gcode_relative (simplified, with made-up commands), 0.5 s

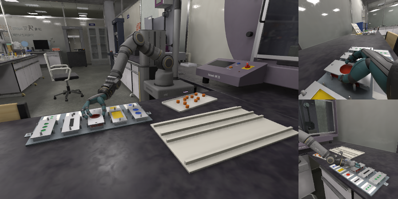R 437 -499 839, 82 -1 -57, 8 -99 13, 44, tips 13 10 104, 18 60 104, 3 74 106. Base. Camera 1048 -503 1112, -87 34 -35, 37 93 -1

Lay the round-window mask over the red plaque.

G91 G1 X0.4 Y0.7 Z-7.3 A0.0 B0.0 C0.0 S29.3
